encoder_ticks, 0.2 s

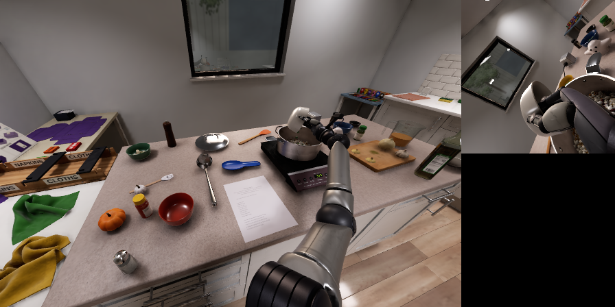R joints 151 114 87 53 -81 -42 56, 270 -797 1191, 97 -1 22, 5 -96 -27, 0, tips 13 34 104, 18 46 106, 3 41 104, -9 41 101. Torso joints 777. Base. Head -51 35. Camera 104 -73 1466, 51 -63 -58, -78 -63 0
3761,3342,3033,2648,1124,1573,2681,0,13,34,104,18,46,106,3,41,104,-9,41,101,777,0,0,2048,1464,2451

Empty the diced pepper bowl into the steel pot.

3785,3360,3018,2619,1246,1604,2684,0,12,71,79,14,16,89,3,38,102,-9,34,98,776,0,0,2048,1465,2451
